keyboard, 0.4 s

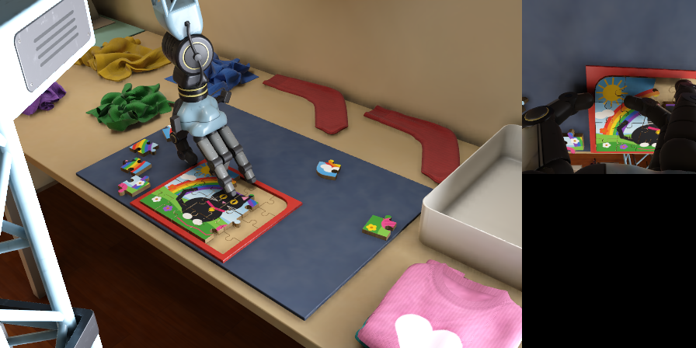R -158 734 1107, 2 100 -1, 74 -2 -68, 47, tips 0 -36 158, 30 114 166, 0 34 161, -30 114 166. Camera 1520, -2 56 83, 100 4 0

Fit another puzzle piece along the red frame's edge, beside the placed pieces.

> a13 r21 w3 q7 index 0 8 -7 ring 0 8 -7
